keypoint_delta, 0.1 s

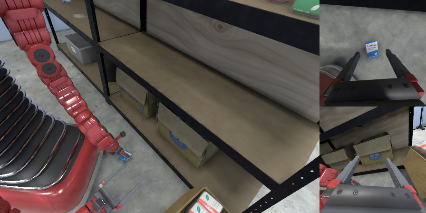R -74 671 294, 65 7 76, 68 39 -62, 80. L -166 937 561, 24 92 31, 79 0 -62, 80. Camera 1028, 4 69 72, 100 -6 0

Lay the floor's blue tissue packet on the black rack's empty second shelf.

R499524500501499500501499500 L499523500
